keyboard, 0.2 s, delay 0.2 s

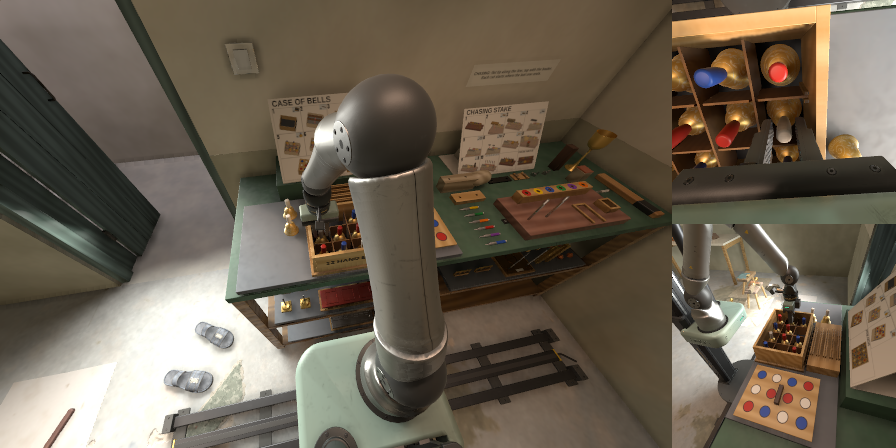R -50 598 451, 0 100 0, -98 0 -18, 26. Camera 702, 0 77 63, 100 0 0

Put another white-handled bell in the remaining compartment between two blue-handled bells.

> r14
